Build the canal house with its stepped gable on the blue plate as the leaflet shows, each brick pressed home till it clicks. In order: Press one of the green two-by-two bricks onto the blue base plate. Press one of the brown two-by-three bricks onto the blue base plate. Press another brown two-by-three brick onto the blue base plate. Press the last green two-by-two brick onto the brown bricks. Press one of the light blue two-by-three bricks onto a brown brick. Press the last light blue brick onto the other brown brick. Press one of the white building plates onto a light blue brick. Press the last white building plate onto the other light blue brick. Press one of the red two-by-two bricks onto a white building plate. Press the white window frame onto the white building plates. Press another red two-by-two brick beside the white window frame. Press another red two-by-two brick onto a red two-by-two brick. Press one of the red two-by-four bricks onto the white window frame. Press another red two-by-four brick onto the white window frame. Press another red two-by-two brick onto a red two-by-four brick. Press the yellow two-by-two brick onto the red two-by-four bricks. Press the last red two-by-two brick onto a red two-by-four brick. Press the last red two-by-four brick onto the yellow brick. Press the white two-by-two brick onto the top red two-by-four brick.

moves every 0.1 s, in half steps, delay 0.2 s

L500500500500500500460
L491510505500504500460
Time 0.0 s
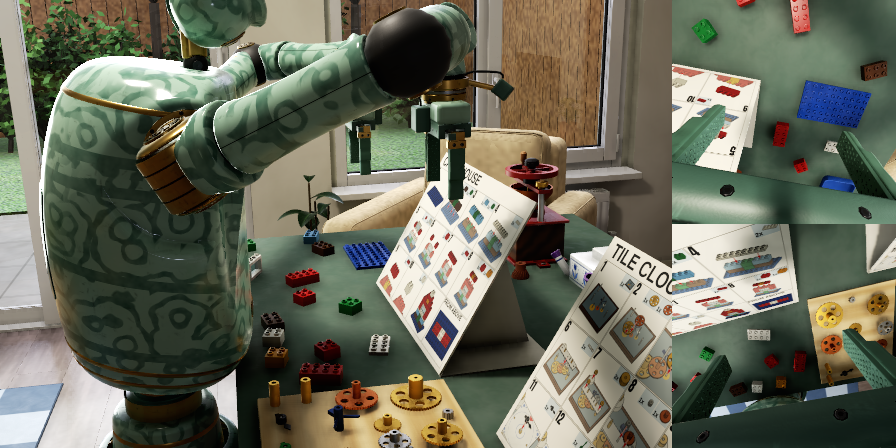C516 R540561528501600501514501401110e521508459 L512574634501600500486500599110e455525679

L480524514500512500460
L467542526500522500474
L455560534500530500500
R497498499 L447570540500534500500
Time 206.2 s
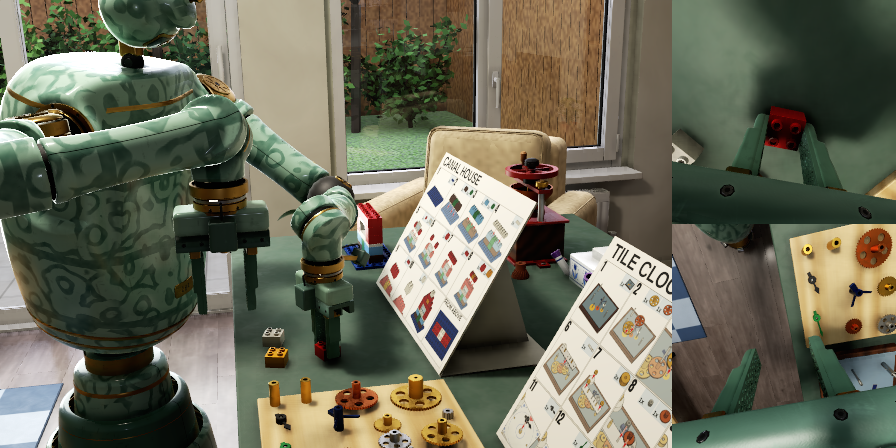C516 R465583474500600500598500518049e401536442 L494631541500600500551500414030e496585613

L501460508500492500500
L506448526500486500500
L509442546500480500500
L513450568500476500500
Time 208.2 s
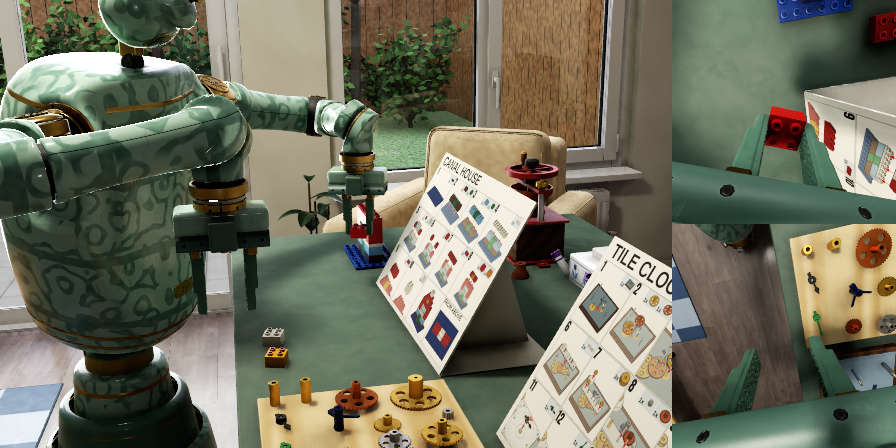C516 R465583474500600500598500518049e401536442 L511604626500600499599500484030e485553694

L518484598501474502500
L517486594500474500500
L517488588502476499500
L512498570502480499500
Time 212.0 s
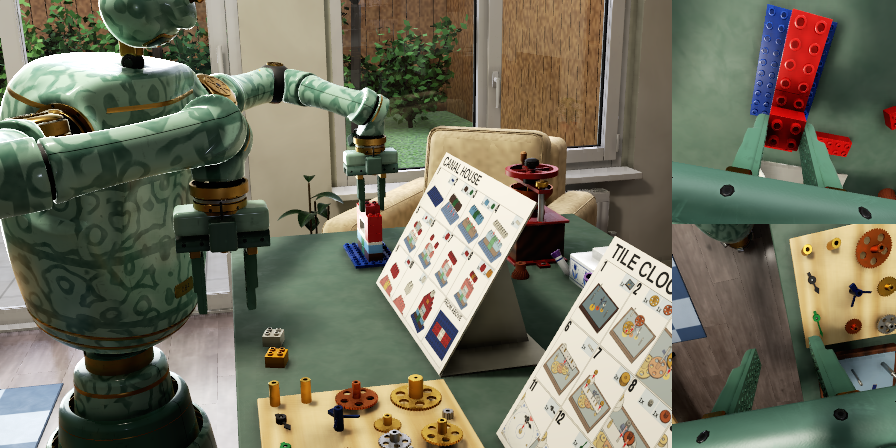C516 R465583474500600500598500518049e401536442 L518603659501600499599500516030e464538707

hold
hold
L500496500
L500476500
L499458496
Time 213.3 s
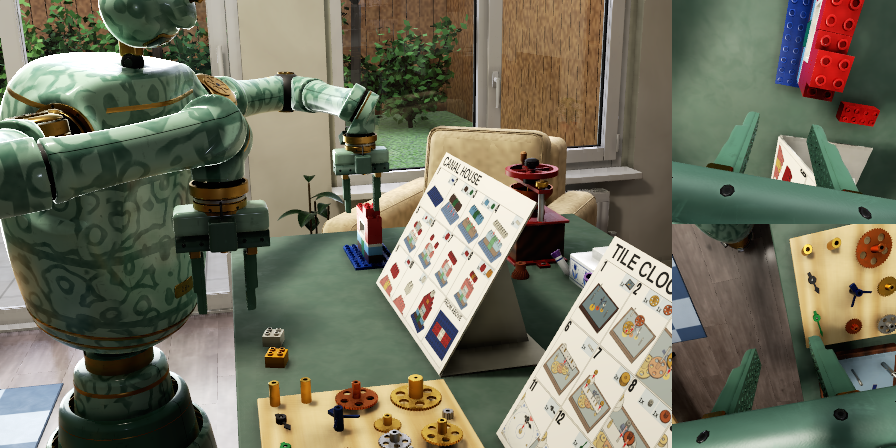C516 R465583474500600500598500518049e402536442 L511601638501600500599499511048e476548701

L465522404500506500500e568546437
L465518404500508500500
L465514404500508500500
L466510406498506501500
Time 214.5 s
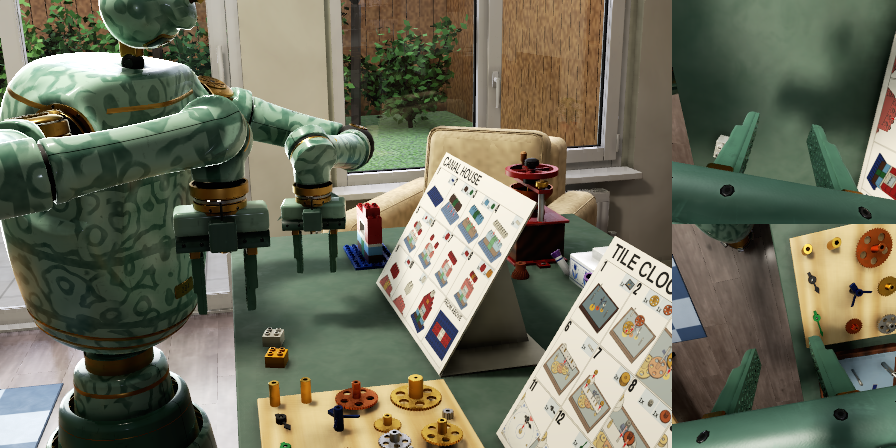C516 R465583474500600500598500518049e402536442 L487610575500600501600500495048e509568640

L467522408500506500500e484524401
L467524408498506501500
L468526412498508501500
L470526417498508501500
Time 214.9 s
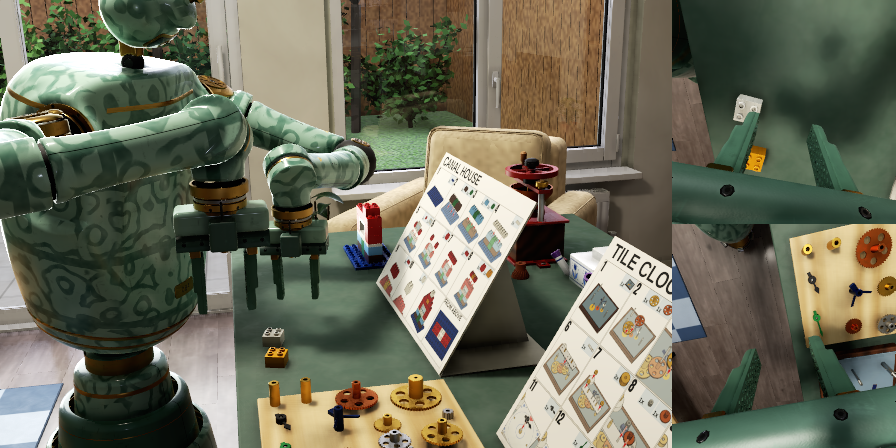C516 R465583474500600500598500518049e402536442 L480615554501600501599500490048e506572618

L478526436e464528445
L484524459497502499500
L493514481497502499500
L499506496
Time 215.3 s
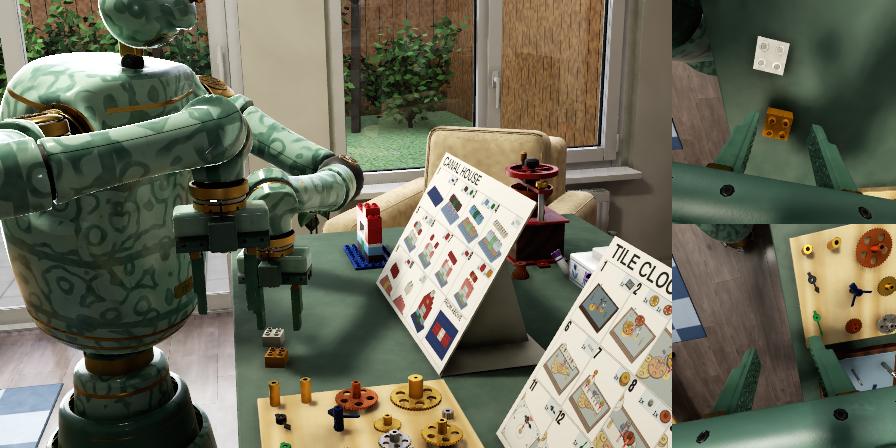C516 R465583474500600500598500518049e401536442 L474621538500600501599500486048e498576604

hold
hold
hold
hold
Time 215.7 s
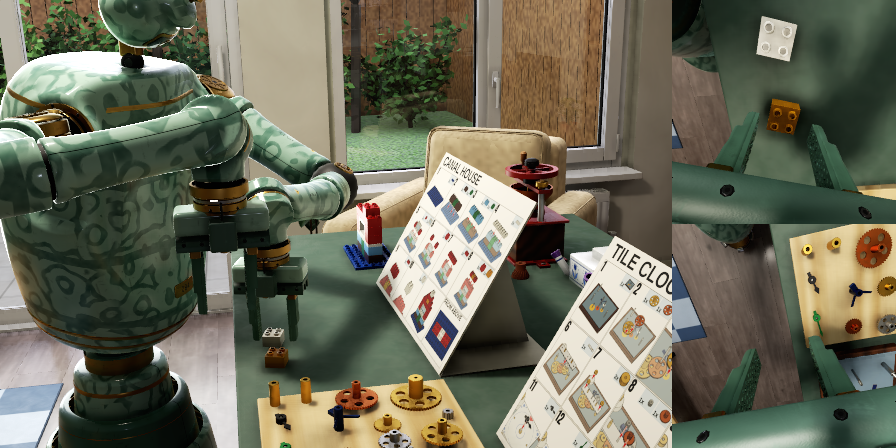C516 R465583474500600500598500518049e401536442 L473622537501600500599499485048e498577604

L499516498
L498534494499500503500
L498540494
L499536498
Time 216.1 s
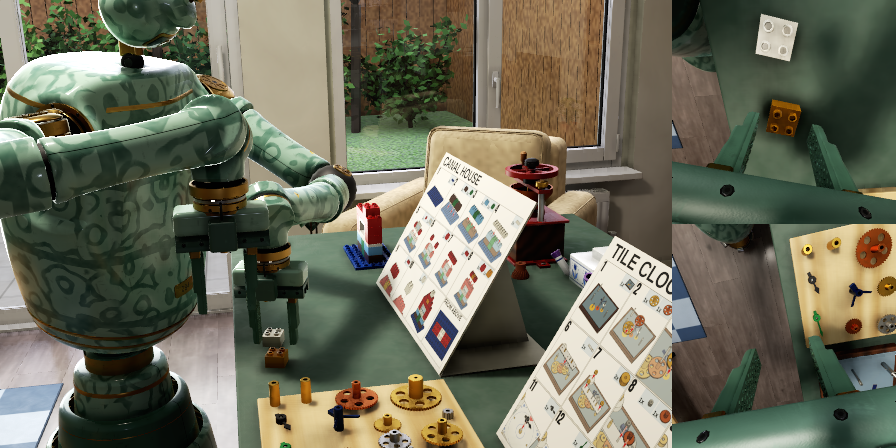C516 R465583474500600500598500518049e401536442 L473626536500600500599500485048e496580604

L499522498
L500506500
L498500501
L498500501500500500460
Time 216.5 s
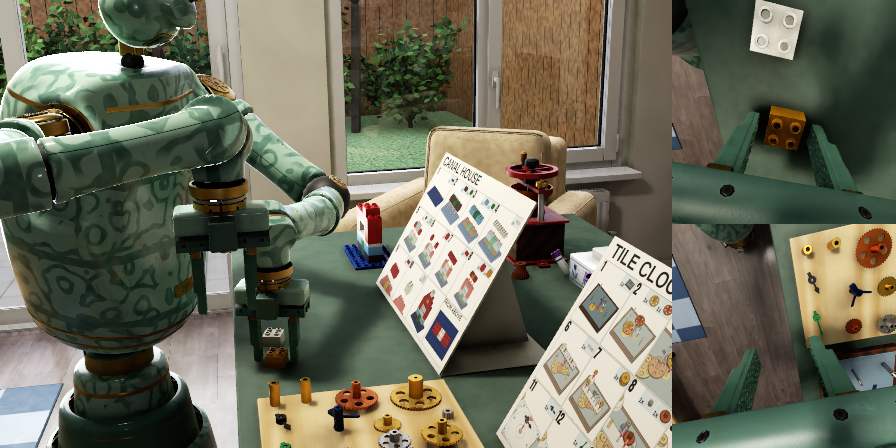C516 R465583474500600500598500518049e401536442 L473631535499600500599500485048e494584605

L498500501500500500460
L500498500500500500469
hold
L501496502
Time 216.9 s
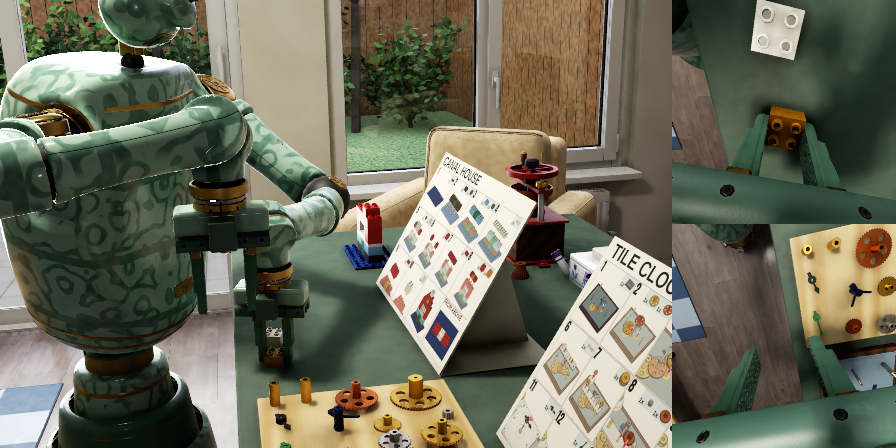C516 R465583474500600500598500518049e401536442 L473631535499600500599501485030e494584605

L499478503
L501456508500498500500e518476502
L510436526500496500500e532462516
L517428549500494500500
L523434571501494502500
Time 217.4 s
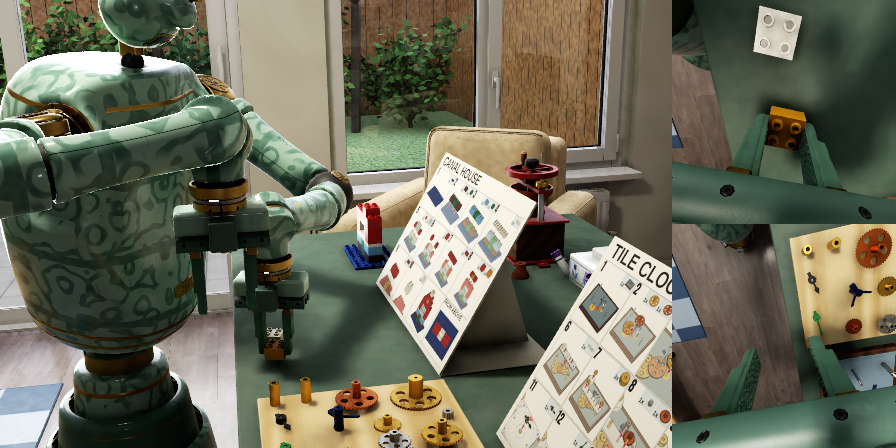C516 R465583474500600500598500518049e401536442 L473624537499600500599500486030e498578606

L526442584503494501500
L529450592503494501500e537458584
L530456596503494501500e527464593
L531462597503492501500e520464597
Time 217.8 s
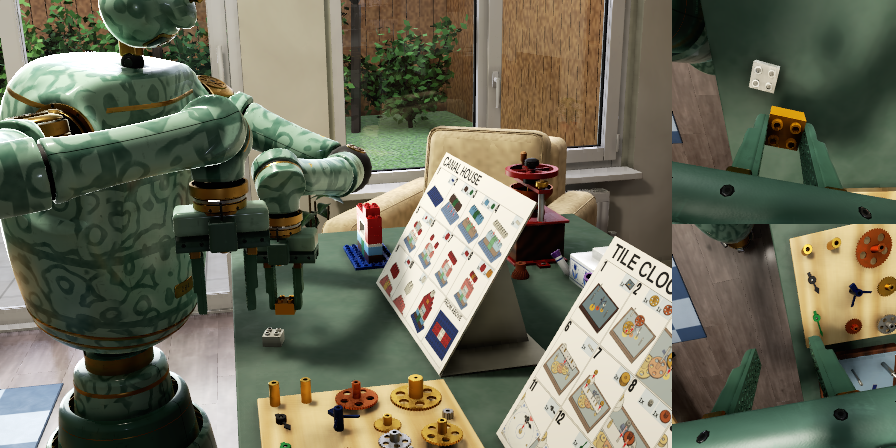C516 R465583474500600500598500518049e401536442 L479610553500600499600500490030e508568622

L532464599503492501500e512466603
L532468599503494501500e500472607
L532474599502494499500
L530480602502494499500
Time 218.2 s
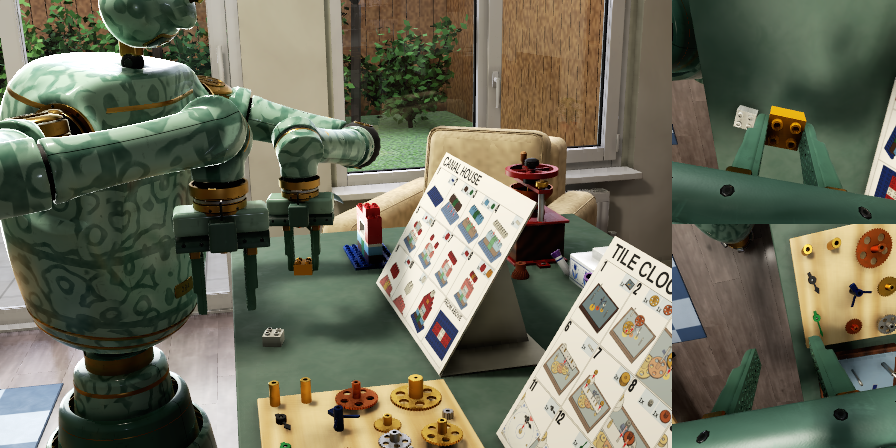C516 R465583474500600500598500518049e401536442 L486602574499600499600501495030e511561644

L531486604501494502500
L534492605501494502500e451492617
L534496605502494499500e440492611
L531498604502494499500e431484604
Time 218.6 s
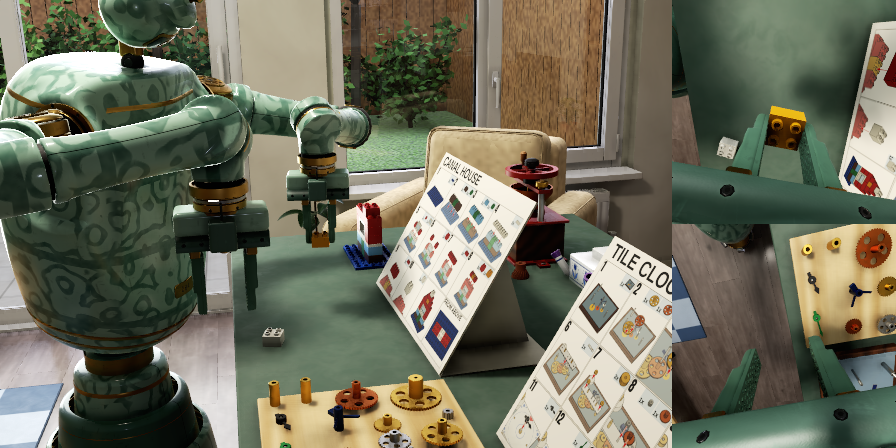C516 R465583474500600500598500518049e401536442 L493598596499600499600501500030e503557670

L531496604502492499500e424476598
L532496606502492499500
L534494605502494499500
L533492603502494499500
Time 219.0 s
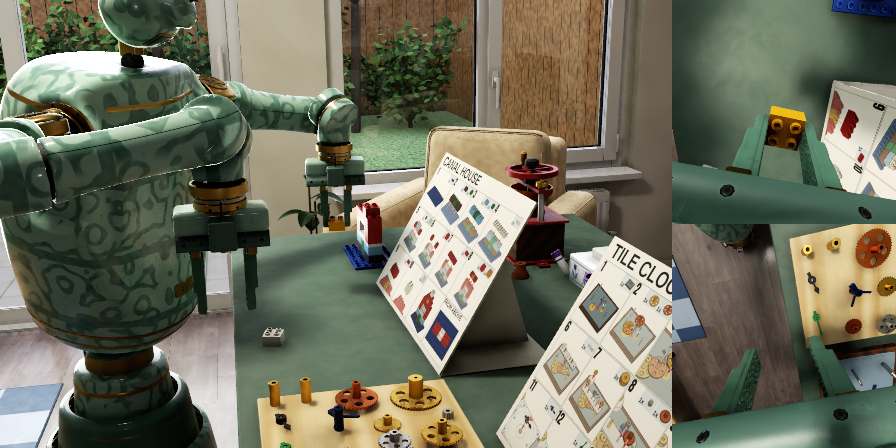C516 R465583474500600500598500518049e401536442 L501598618500600499600500505030e487552692

L530492602500494500500
L533492603500494500500
L533490603502494499500
L532492599502494499500
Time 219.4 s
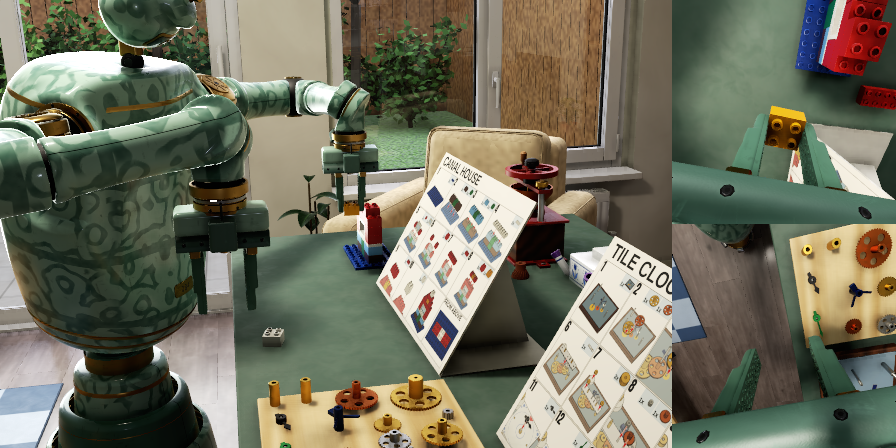C516 R465583474500600500598500518049e401536442 L508596641500600499600501510030e469541705

L527496593500494500500
L522502575500496500500
L516506552502498499500
L508506527502498499500
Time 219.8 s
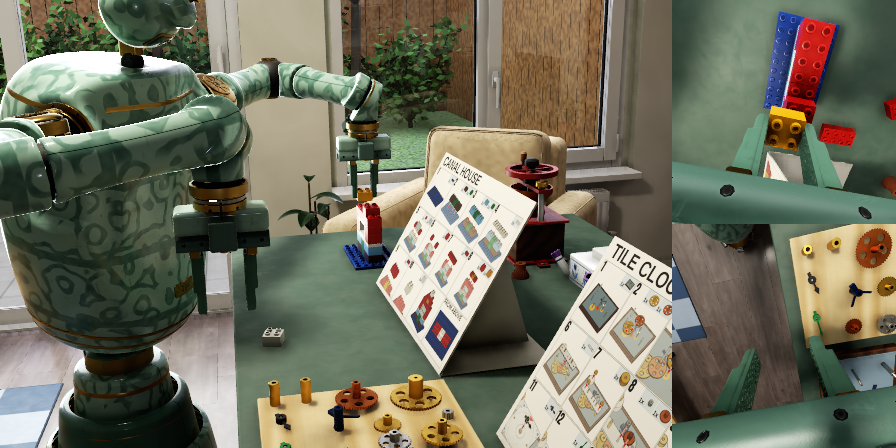C516 R465583474500600500598500518049e401536442 L515595662499600499599501514030e459533708

L501502508
hold
hold
L497510499
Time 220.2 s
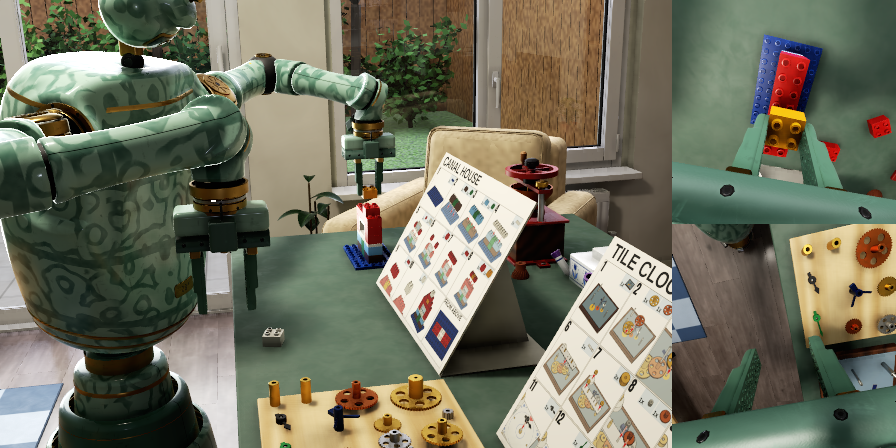C516 R465583474500600500598500518049e401536442 L517596667500600500599500515030e458532708

L496522500499500498500
L496528500
L497526499
L499516496
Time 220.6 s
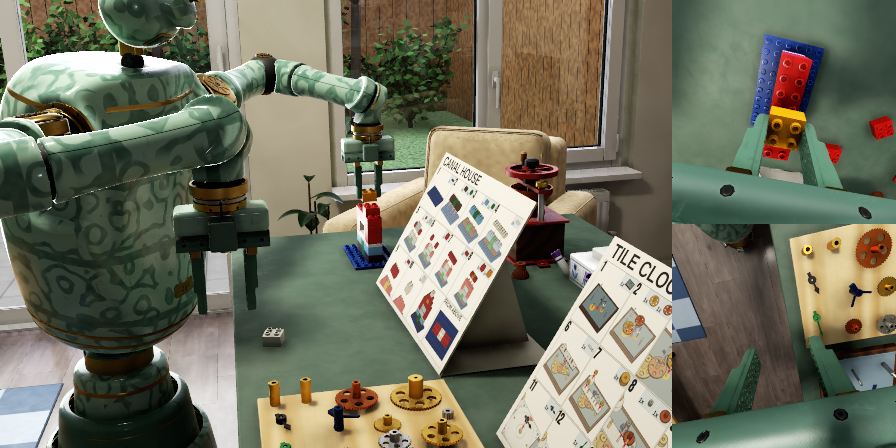C516 R465583474500600500598500518049e401536442 L517599667500600500599500515030e458532709

L500508496
hold
L500502500
hold
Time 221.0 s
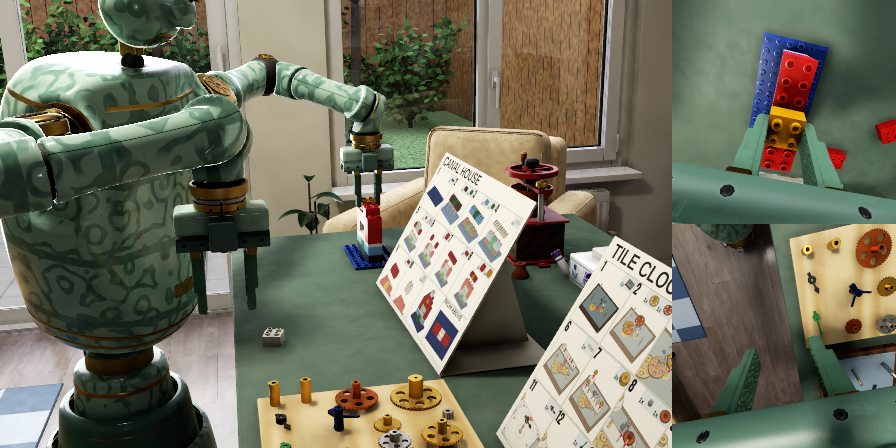C516 R465583474500600500598500518049e401536442 L517603666500600500599500515030e459533708

hold
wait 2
L499500503
hold
L498500501
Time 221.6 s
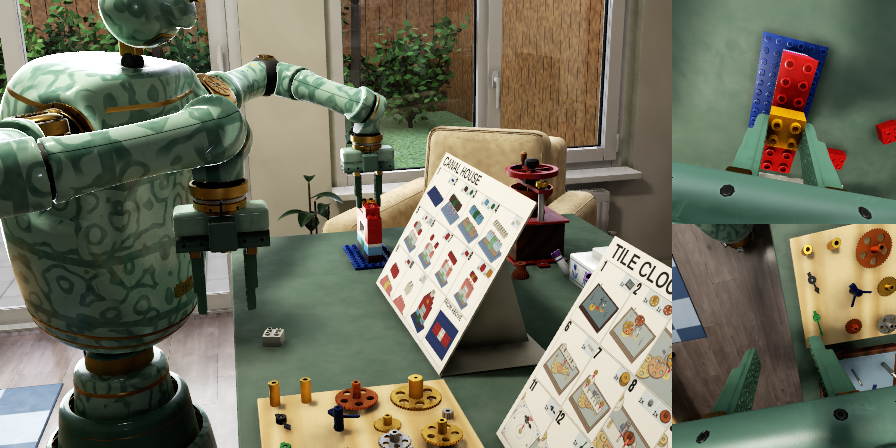C516 R465583474500600500598500518049e401536442 L517603666500600499599500515030e459533708

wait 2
L499500498
L499504498
L500510500
L498516501
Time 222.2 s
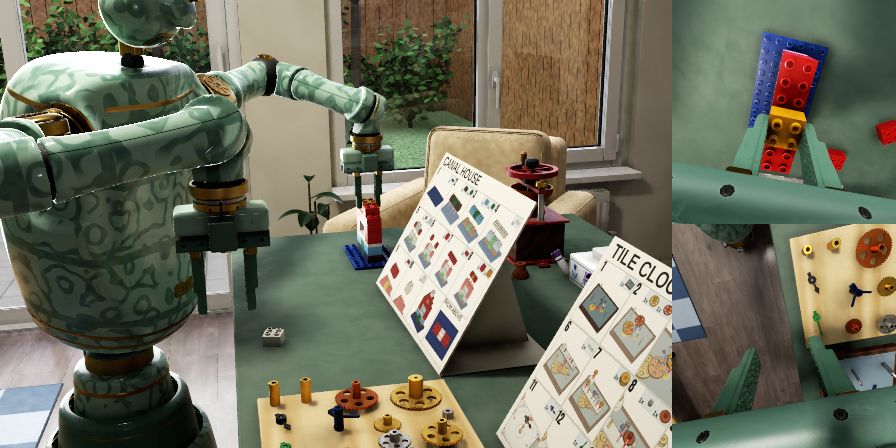C516 R465583474500600500598500518049e401536442 L517603666501600500599499515030e459533708

L498520501
hold
hold
L500504500
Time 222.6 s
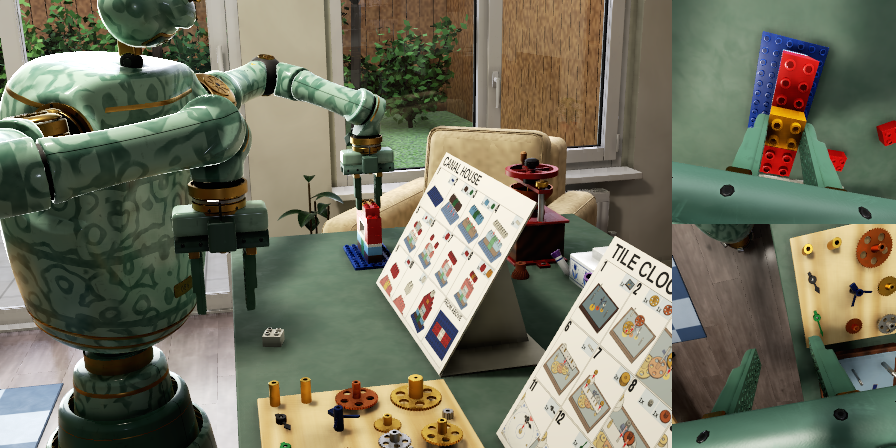C516 R465583474500600500598500518049e401536442 L517604666501600500599499515030e459533708

L500492500e498506501
L500490500
hold
L498496501
